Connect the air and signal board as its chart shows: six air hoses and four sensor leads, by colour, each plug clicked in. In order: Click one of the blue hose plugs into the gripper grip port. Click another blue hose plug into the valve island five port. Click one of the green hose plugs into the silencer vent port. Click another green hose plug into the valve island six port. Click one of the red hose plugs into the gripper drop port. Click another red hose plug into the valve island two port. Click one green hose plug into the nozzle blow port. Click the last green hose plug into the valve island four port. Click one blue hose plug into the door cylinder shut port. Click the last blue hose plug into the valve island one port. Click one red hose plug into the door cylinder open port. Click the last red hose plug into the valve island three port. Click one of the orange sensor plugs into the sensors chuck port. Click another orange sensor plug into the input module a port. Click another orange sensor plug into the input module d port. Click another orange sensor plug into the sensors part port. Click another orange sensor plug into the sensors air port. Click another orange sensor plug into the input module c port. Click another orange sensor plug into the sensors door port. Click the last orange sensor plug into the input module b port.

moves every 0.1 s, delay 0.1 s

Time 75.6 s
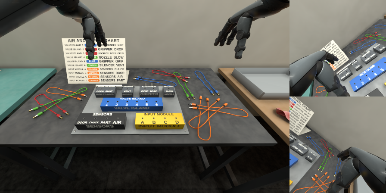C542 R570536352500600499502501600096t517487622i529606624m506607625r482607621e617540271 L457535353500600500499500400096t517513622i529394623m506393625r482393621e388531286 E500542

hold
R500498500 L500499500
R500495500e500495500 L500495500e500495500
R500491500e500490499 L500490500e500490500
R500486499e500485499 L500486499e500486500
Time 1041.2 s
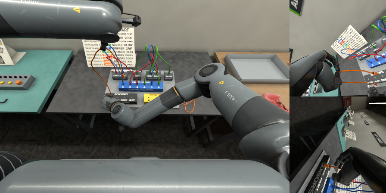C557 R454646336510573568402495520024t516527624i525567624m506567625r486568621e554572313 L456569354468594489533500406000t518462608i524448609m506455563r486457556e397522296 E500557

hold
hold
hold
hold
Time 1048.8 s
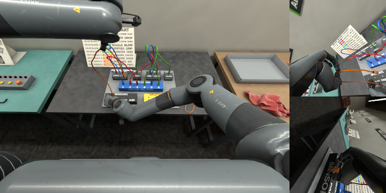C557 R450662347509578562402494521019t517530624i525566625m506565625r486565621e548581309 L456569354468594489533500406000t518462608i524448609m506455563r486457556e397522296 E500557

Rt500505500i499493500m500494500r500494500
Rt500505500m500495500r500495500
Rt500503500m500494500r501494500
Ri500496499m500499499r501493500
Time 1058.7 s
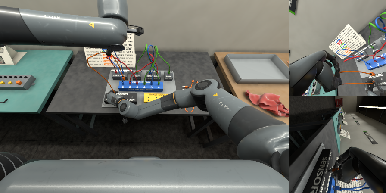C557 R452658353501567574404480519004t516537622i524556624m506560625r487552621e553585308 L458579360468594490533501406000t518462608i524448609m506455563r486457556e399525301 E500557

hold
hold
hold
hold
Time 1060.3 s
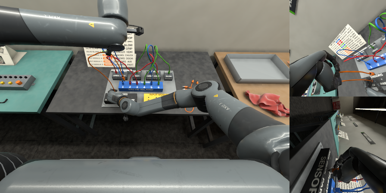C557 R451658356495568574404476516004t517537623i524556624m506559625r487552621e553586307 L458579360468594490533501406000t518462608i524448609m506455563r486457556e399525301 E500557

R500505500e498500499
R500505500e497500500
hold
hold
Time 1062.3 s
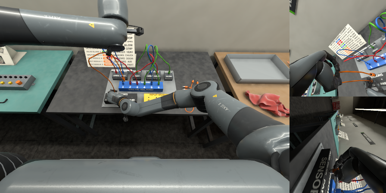C557 R451659355495567574404475516004t514538622i524555625m506561626r487551621e553586307 L458579359468594490533501406000t518462608i524448609m506455563r486457556e400525301 E500557

hold
hold
hold
hold
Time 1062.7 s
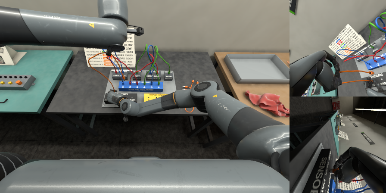C557 R451659355495567574404475516004t514538622i524555625m506561626r487551621e553586307 L458579359468594490533501406000t518462608i524448609m506455563r486457556e400525301 E500557

hold
hold
hold
hold
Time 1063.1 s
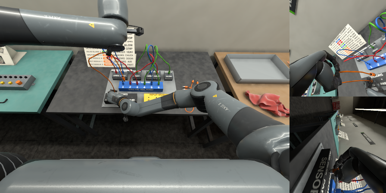C557 R451659355495567574404475516004t514538622i524555625m506561626r487551621e553586307 L458579359468594490533501406000t518462608i524448609m506455563r486457556e400525301 E500557

hold
hold
hold
hold
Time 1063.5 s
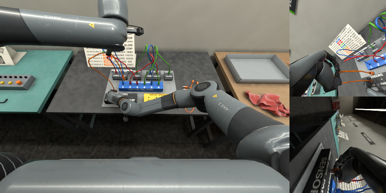C557 R451659355495567574404475516004t514538622i524555625m506561626r487551621e553586307 L458579359468594490533501406000t518462608i524448609m506455563r486457556e400525301 E500557

hold
hold
hold
hold
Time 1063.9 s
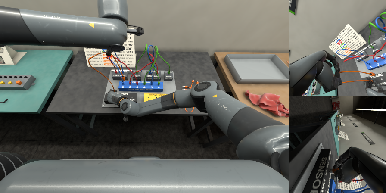C557 R451659355495567574404475516004t514538622i524555625m506561626r487551621e553586307 L458579359468594490533501406000t518462608i524448609m506455563r486457556e400525301 E500557

hold
hold
hold
hold
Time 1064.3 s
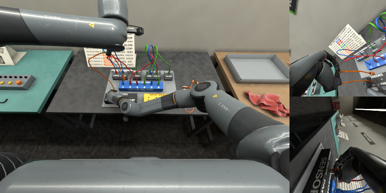C557 R451659355495567574404475516004t514538622i524555625m506561626r487551621e553586307 L458579359468594490533501406000t518462608i524448609m506455563r486457556e400525301 E500557

hold
hold
hold
hold
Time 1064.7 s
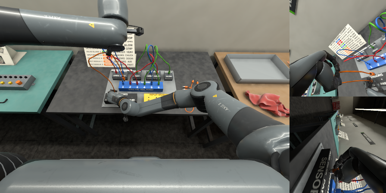C557 R451659355495567574404475516004t514538622i524555625m506561626r487551621e553586307 L458579359468594490533501406000t518462608i524448609m506455563r486457556e400525301 E500557

hold
Rt508534483i498478489
R501502501t507530486i498481491m500487494r500501500
R501501501t505513495i500493496m500494496r499507500
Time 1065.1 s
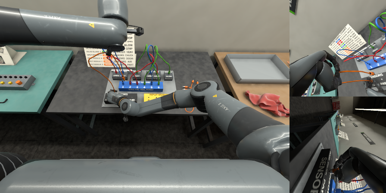C557 R451659355495567574404475516004t514538622i524555625m506561626r487551621e553586307 L458579359468594490533501406000t518462608i524448609m506455563r486457556e400525301 E500557

R501500501t503496500i501506499m500502498r499514501
Rt503491501i501510500m500505499r499510499
Rt503490501i501510500r499509499
R499500501499501499500t502491501m500504500
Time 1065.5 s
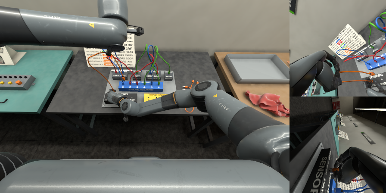C557 R451659355495568574404476516011t516534622i525560624m506563624r486562622e553586307 L458579359468594489533500406000t518462608i524448609m506455563r486457556e400525300 E500557

R498499502495502496500t500497501i500502501m500501500r500503500
R497498504491504492500
R497498504489504489500i500499500m500499500
R498499503489504489500
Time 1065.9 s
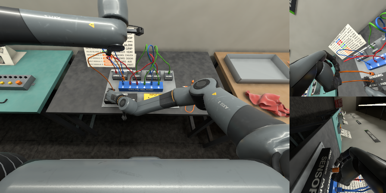C557 R451659356502573568404483521023t517527624i525567625m506566624r486566621e551583308 L458579359468594489533501406000t518462608i524448609m506455563r486457556e400525300 E500557

R499499502493503494500t500501500
R499499500497501498500
hold
hold
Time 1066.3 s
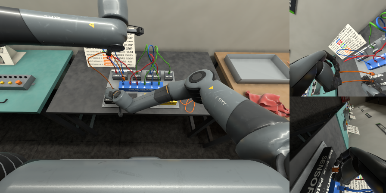C557 R451659357512579560403495526021t517528624i525566624m506566624r486566621e546577311 L458579359468594489533500406000t518462608i524448609m506455563r486457556e400525300 E500557

hold
hold
hold
hold
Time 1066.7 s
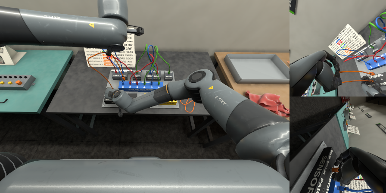C557 R451659357512579560403495526021t517528624i525566624m506565624r486566621e546577311 L458579359468594489533501406000t518462608i524448609m506455563r486457556e400525300 E500557

Rt500506499i500496500m500495500r500495500
hold
Rt500505500i500496500m500495500
Rt500501500i500496500m500495500r500495500
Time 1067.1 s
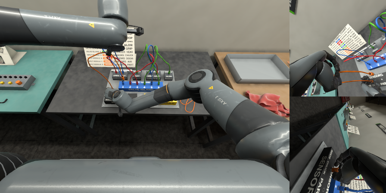C557 R451659357512579560403495526015t517532623i525563624m506562625r486562621e546577311 L458579359468594489533501406000t518462608i524448609m506455563r486457556e400525300 E500557

Rt500498500i500496500m500495500r500495500
Ri500496500m500495500
Ri500495500m500495500r500495500
Ri500501500m500495500r500495500
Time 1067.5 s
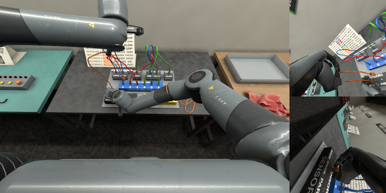C557 R451659357512579560403495526010t517531623i525559625m506556625r487557621e546577311 L458579359468594489533501406000t518462608i524448609m506455563r486457556e400525300 E500557

Rt501508498i500497498m500499499
Rt502523493i499489496m500496497
Rt504533486i499482492m500494495
Rt504529488m500493496
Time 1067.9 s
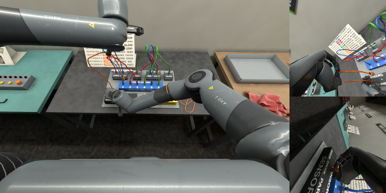C557 R451659357512579560403495526006t517534623i525558624m506553624r487552621e546577311 L458579359468594489533500406000t518462608i524448609m506455563r486457556e400525300 E500557

Rt505528487i498479491m500491496r500498500
Rt505528487i498478491
Rt505529487
Rt505529486i498477490
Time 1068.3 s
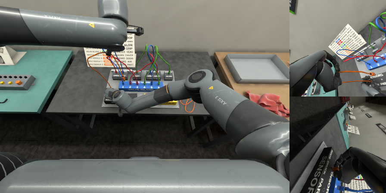C557 R451659357512579560403495526002t516536622i525559625m506552624r487551621e546577311 L458579359468594489533501406000t518462608i524448609m506455563r486457556e400525300 E500557

Rt506530485i498477489
Ri498476489m500492495
Rt506531484i498476488
Rm500491495
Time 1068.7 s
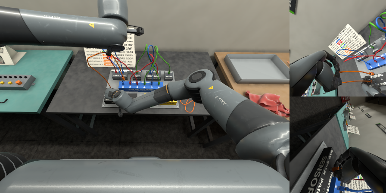C557 R451659357512579560403495526002t516537622i525559625m506552624r487550621e546577311 L458579359468594489533501406000t518462608i524448609m506455563r486457556e400525300 E500557

hold
hold
hold
hold
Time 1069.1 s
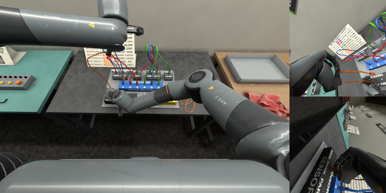C557 R451659357512579560403495526002t516537622i525559625m506552623r487550621e546577311 L458579359468594489533501406000t518462608i524448609m506455563r486457556e400525300 E500557

hold
R501499501
hold
hold
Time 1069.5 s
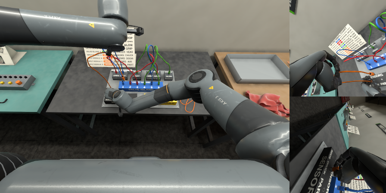C557 R451659357512579560403495526002t516537622i525559625m506552623r487550621e546577311 L458579359468594489533501406000t518462608i524448609m506455563r486457556e400525300 E500557

Rt507530485i498474488m500492496
Rt505523491i498480492m500494497
Rt502508498i499493498m500498499
Rt499500500i500501500m500501500r500501500
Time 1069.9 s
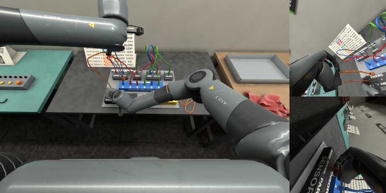C557 R451659357512579560403495526002t516537622i525559625m506552624r487550621e546577311 L458579359468594489533501406000t518462608i524448609m506455563r486457556e400525300 E500557

R500500500t499499500r500502500
Rt499499499i500502499m500502499r500503500
Rt500498499i500502499m500502499r500503500
Rt500495500i500505500m500508500r499507500
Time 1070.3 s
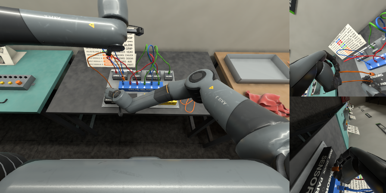C557 R451659357512579560403495526007t516534622i525562625m506554623r487553621e546577311 L458579359468594489533500406000t518462608i524448609m506455563r486457556e400525300 E500557

Rt501493501i501506500m500512501r499508499
Rt501495501i500503500r499509500
Rr499508501
Ri500499500
